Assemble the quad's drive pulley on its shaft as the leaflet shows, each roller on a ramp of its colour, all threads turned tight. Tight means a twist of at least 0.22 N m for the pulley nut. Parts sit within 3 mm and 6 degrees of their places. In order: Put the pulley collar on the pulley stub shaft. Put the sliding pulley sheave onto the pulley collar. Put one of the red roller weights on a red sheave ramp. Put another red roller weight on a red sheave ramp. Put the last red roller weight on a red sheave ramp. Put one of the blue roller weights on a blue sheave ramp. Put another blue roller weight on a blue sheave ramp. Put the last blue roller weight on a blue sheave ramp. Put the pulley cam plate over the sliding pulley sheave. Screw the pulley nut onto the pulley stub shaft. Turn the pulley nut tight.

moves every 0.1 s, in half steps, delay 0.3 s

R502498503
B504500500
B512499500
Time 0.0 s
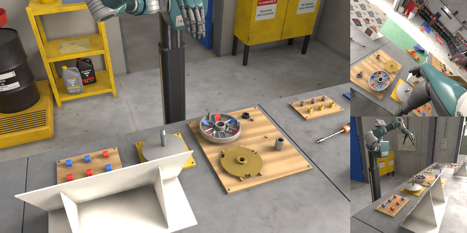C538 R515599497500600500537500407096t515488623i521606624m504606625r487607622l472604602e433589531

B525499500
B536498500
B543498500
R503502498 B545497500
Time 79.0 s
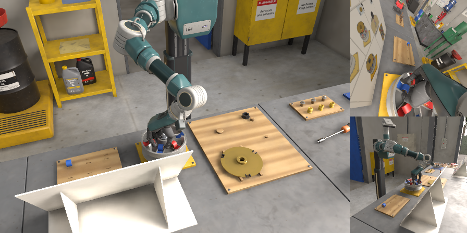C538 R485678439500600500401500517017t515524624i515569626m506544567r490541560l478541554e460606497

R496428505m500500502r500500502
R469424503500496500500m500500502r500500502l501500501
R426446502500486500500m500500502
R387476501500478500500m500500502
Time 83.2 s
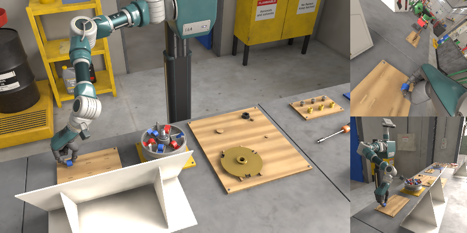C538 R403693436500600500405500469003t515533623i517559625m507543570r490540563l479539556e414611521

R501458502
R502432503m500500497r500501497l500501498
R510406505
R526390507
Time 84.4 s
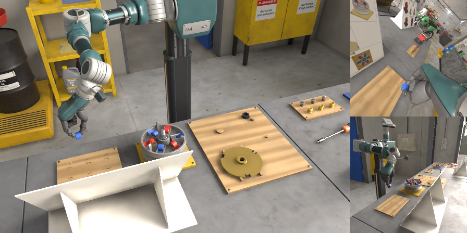C538 R419662439499600500414499450004t515533624i516559625m507545563r490542557l478541551e408605529

R629500525499438498500
R630500526499438498500e512492485
R629498527502438499500e516488480
R629498527502438499500e522488474
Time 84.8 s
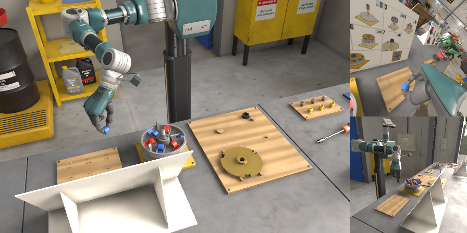C538 R443661443499600500444500417004t515533624i516559625m507545563r490542556l478541551e406605531

R628500526501438497500e523488473
R628500526499436498500e530484469
R617500523499440498500e532488468
R598502521499444498500
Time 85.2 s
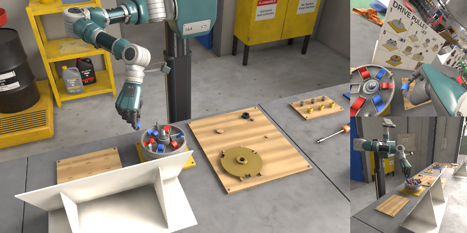C538 R468661448499600500484500401004t515533624i516559625m507545563r490542556l478541551e409603527

R572516516502460499500t506533485i507468483
R547536510502480499500
R528544506
R512536504
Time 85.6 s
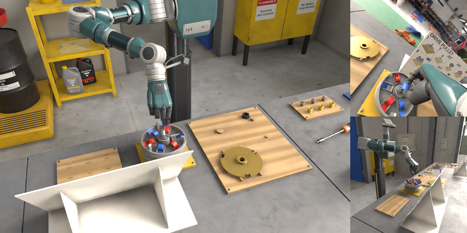C538 R494662453499600499530500404004t515533624i516559625m507545563r490542556l478541551e417600519

R502520503499500498500
hold
hold
hold
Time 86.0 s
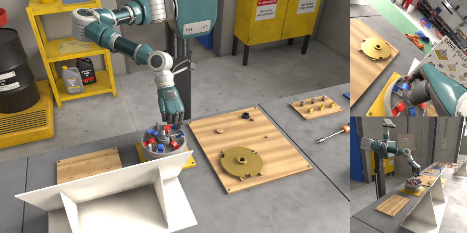C538 R499670454499600500534500406004t516533624i516559625m507545563r490542556l478541551e419602517

hold
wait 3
R498508501
R498516501500502500500
R496530500
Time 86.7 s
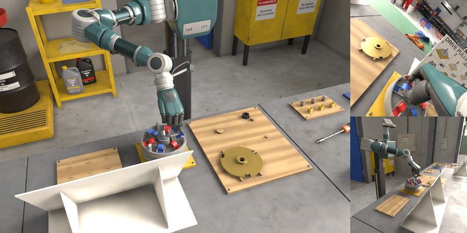C538 R498670454500600500534500406004t516533624i516559625m507545563r490542556l478541551e419602517

R498534501500502500500
R499532503
R502520503
hold
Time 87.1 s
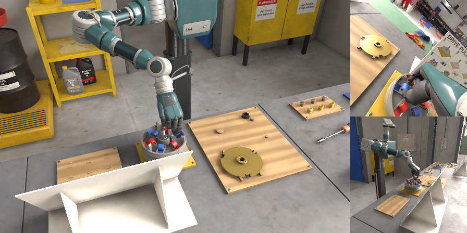C538 R497675453500600500533500406004t516533624i516559625m507545563r490542556l478541551e419604516

R501502502
hold
hold
R502498503
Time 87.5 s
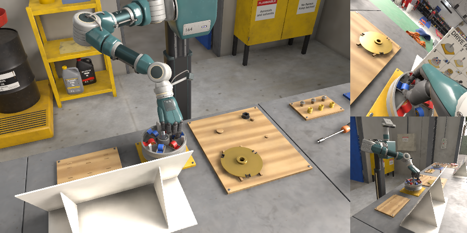C538 R497678453500600500533500406004t516533624i516559625m507545563r490542556l478541551e420605516

Rt502518494i503483493
R502500503t500499500i500499500
Ri500501500
Rt500499500i500502500
R499494503t500499500i500502500
R499486503t501498500i500502500
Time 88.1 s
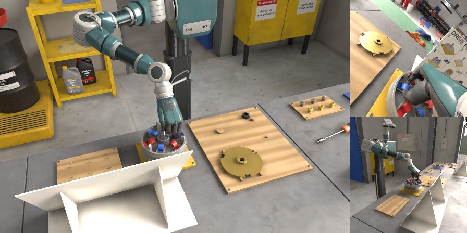C538 R498679453500600500533500406007t515530624i516560625m507545563r490542556l478541551e420605516

R501468502t500494500i499507500m500499504r500500503l500500502e498484504
R502448503r500499504l500499503
R502436503t499497500m500498505r500497504l501498506
R502438503m500500506r500498505
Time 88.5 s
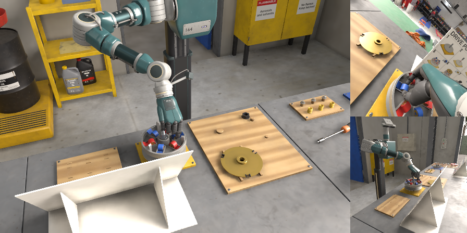C538 R497676453500600500533500406011t516528624i515564625m507544564r490542557l478541551e419604516

R501450502r500500504l500500503
R501466502m499501504r500500504l500500502
R501482502l500500502
Rm500500502r500500502
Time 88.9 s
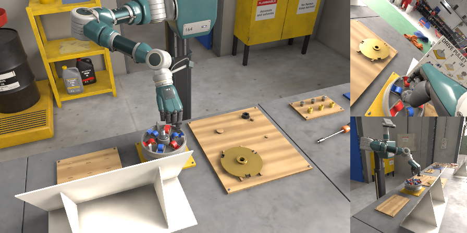C538 R498664453500600500533500406016t515525624i515569625m507543571r490540563l479540557e418600518

R502496503m500500502
hold
hold
hold
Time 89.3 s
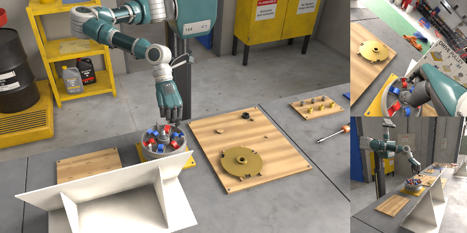C538 R498662453500600500533500406016t515525624i515569625m506543573r490540565l479540559e418600518

Rt500499501i500501501
Rt500491502i500510502
Rt500478502i500523501
Rt500470499i500531498
Rt500472497i500525497
hold
Ri500505499
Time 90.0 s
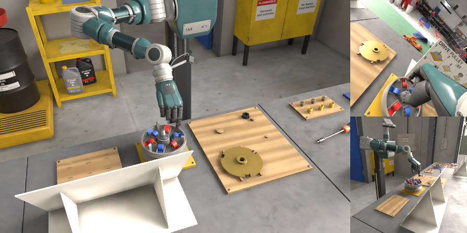C538 R498662453500600500533500406031t515516626i515580627m506543574r490540566l479540559e418600518

hold
hold
hold
hold
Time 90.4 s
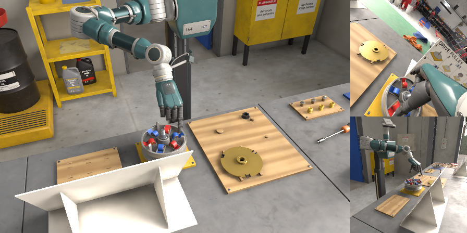C538 R498662453500600500533500406070t515488623i515604624m506543574r490540566l479540559e418600518

hold
R512500500t500508501i500490502
R527502495500496500500t500514501i500484501
R555504486498490501500t500515500i500483496
R580508480498484501500t500512495i500487490
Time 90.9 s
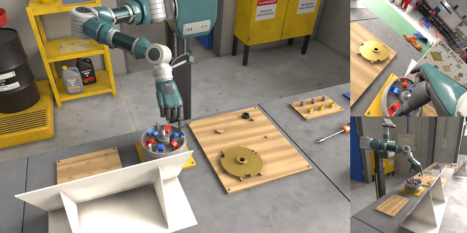C538 R498662453500600500533500406071t515488623i515605623m506543574r490540566l479540559e418600518

R604510474500480500500t500511488i501488483
R618510470500476500500t501511484i501495491e597488443
R626510467500474500500t500505491i501497493
R626510467497474499500t500505493i500499498
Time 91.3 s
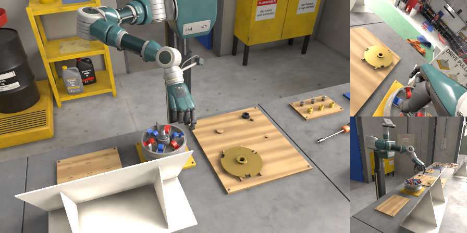C538 R513664449500600500542500409039t515508619i515581615m506543574r490540566l479540559e430598509

R624518468499472498500t499504500i500496499m500500499
R620526469499470498500t500501498i500499499m500500501
R603548472499478498500t500502499i500498499m500501500
R579568478497488499500t501500498i500501499m500500501
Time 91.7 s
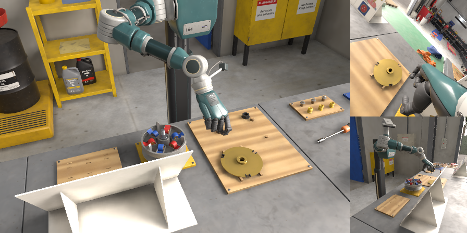C538 R538666442499600500558501419029t516516608i516577608m506543574r490540566l479540559e452599499

R546576490
R519570497
R503552501499500498500
R499534503
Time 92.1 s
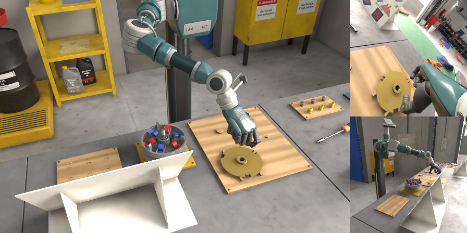C538 R554677437499600500567501426028t516517607i516577607m506544574r490540566l479540559e467605496

hold
hold
hold
R499500503
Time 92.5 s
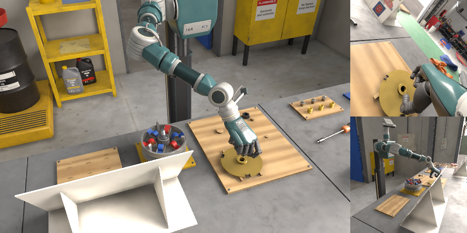C538 R555686437500600500567500426028t516517607i516577607m506544575r490540566l479540559e471612495

hold
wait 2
R498506501
R496514500
R496526500
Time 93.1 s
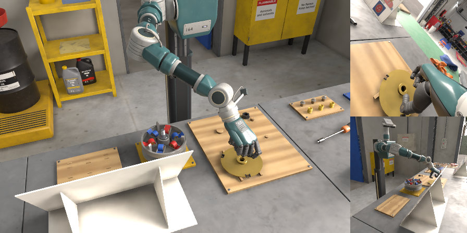C538 R555687437500600500567500426028t516517607i516577607m506544575r490540566l479540559e471612495

R496532500
R497536502
R499534503t500503499i500497500
R500528504t501505499i501495500
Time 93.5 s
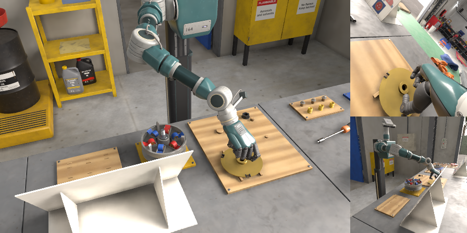C538 R554690436500600500567500426028t516517607i516577607m506544575r490540566l479540559e471613495

R502518503t501505500
Ri501495500
Ri500500501
Rt500501500
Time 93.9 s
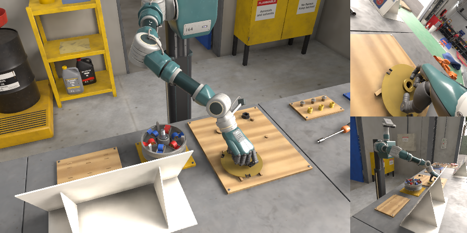C538 R554697436500600500567500426023t517520606i517574607m506544575r490540566l479540559e472617495

Rt500501500
Rt500503500
Rt500504500
hold
Rt500505498i501493498m500500498r500500499
R500504504t501512495i502486495m500500497r500500497l500500498
Rt502518492i503480491m500500497
Ri503482493m500500497r500500497l501500497
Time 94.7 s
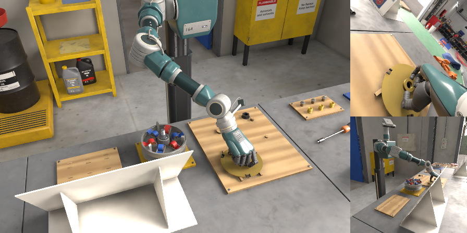C538 R554697436500600500567500426018t517525607i517572607m506544574r490540565l479540559e473618495

R500496504t502519493m500500497r500500497
R500486504i503481492m500500497l501501498
R500472504t502519492m500500497r500500497l500500498
R500452504e496470498
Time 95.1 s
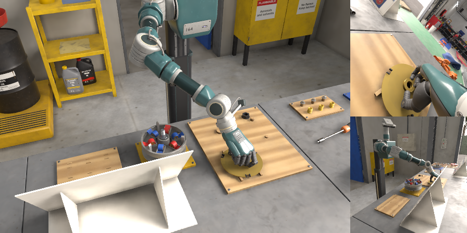C538 R554697436500600500567500426017t517525606i517571607m506544570r491540562l479540556e473618495

R502428503m500500497r499500497l500500498e493458497
R502400503
R485390507500502500500m500500497r500501498l500501498
R455392512500508500500
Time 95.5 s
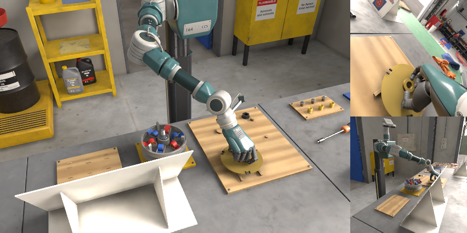C538 R554690436500600500567500426017t517525607i517570607m506544567r490540559l479540554e471612495

R423418520500522500500
R397448525500540500500m500501498r499501499l500501499
R383478529500550500500
R374492530501552502500
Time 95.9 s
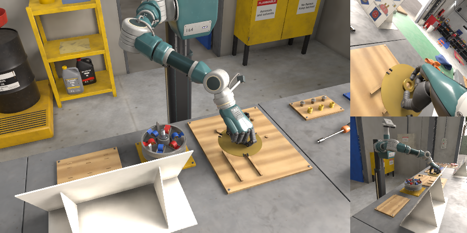C538 R549672437500600500564500423017t517525607i517570607m506544564r490541557l478541552e465604496

R373496531501550502500r500502499
R373498531501548502500
R377498531500546500500
R381498528501544502500
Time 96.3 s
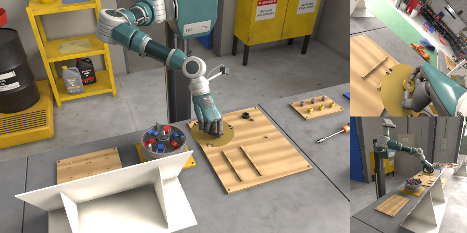C538 R525667443500600500535500407017t517525607i517570607m506545563r490542556l478542551e446598502

R395498524501540502500e436508541
R414496521501534502500e450506534
R437498516501524502500e465504527
R460498511501516502500e479502518
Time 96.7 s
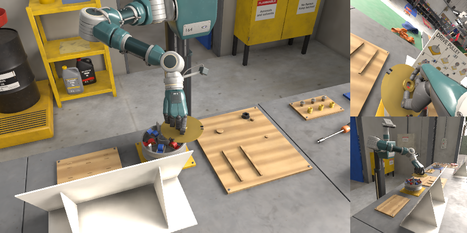C538 R500667448500600500505500400017t517525607i517570607m506545563r490543556l478542551e428599510

R478498507
R493494504498504501500
hold
hold
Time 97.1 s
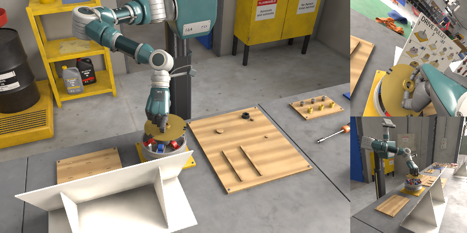C538 R488668450500600500489500401017t517525607i517570607m506545563r490543556l478542551e420600516

hold
hold
hold
hold
R497500502502498496500
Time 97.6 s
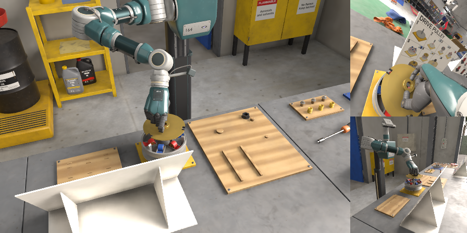C538 R487667450500600500488500401017t517525607i517570607m506545563r490543556l478542551e420600516

R494506502505498492500
R491516501504498491500
R495522503502498492500
R498524504
R502518503
R502510503
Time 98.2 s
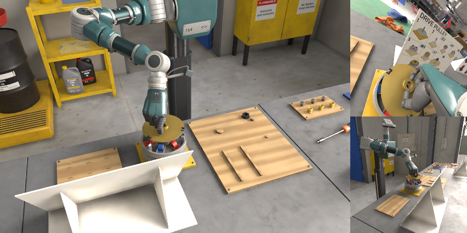C538 R486670450504600502490503401017t517525607i517570607m506545563r490543556l478542551e418602518

hold
hold
hold
hold
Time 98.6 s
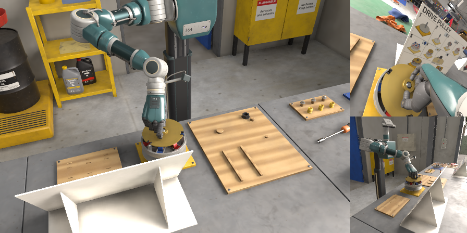C538 R486674450506600502490503401017t517525607i517570607m506545563r490543556l478542551e418603518

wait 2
R501502502
R501510502
R501514502
R502512503
R502506503
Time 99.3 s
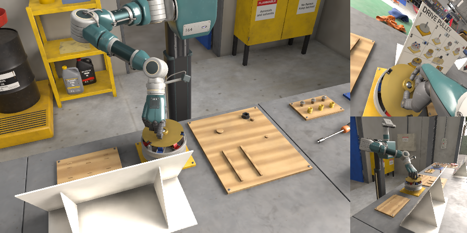C538 R486674450506600502490503401017t517525607i517570607m506545563r490543556l478542551e418603518

hold
hold
hold
R501500502t501510496i502490497
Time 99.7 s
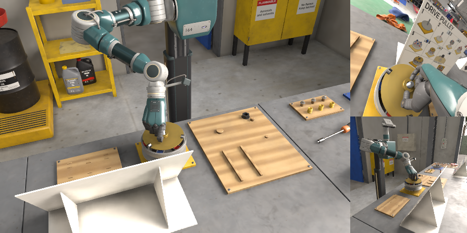C538 R486678450506600502490503401017t517525607i517570607m506545563r490543556l478542551e418604517

Rt500499500i500499500
Ri500501500
R500500504t500498500i500502500
R500500504t500498500i500502500
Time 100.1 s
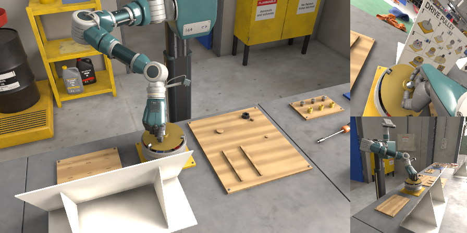C538 R486678450506600502490503401018t517525607i517570608m506545563r490543556l478542551e418604517

R500498504t500498500i500503500
R499486503t498494500i499507500m500499504r500498504l501498502
R501472502i499507500m500499506l501498503
R501452502t499495500i499504500m500501507r500498507l501498505
R502440503m500500506r500500504l500499504
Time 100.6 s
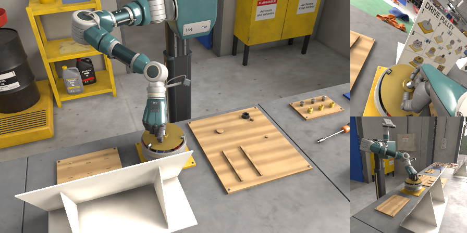C538 R486678450506600502490503401022t517522607i517573608m506545563r490543556l478542551e418604517

R502446503i500499500m500500505r500500504
R502464503m500499504r500500502l500500502
R501482502r500500502
Rr500500502l501500502
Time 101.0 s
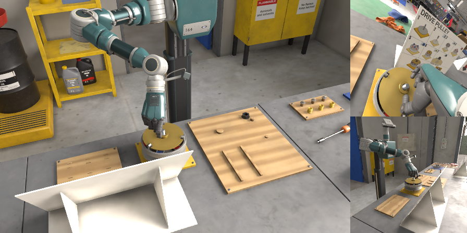C538 R486668450506600502490503401031t516516607i516579608m506544571r490541562l479539556e417602519

hold
Rr500499501
Rr500499501l500500501
hold
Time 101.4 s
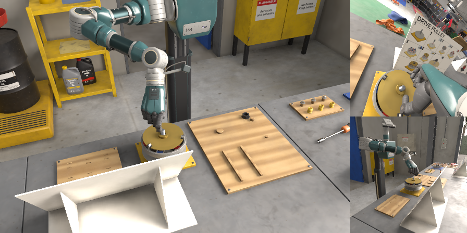C538 R486665450506600502490503401030t516515607i516578608m506543574r490541565l479539559e417601519

hold
Rt500500501i500501502m500500501
Rt501496508i501507510m499501512
Rt502487514i502517516m499510532
Rt498478514i505523513m499539547
Rt498478508i505516507m501559538
Rt500486502i505509501m501545518
Rt500495500i504503500m501526502
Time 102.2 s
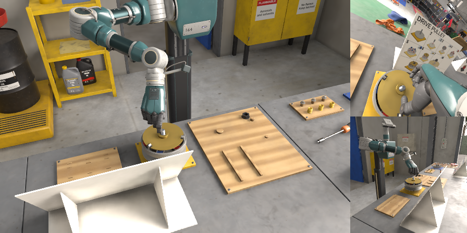C538 R486665450506600502490503401047t517507619i517592622m505547597r490540566l479539560e417601519

Rt500498499m500511499
hold
Rm500504500
R507500507498498501500t500508502i500495501m500493500e500494500
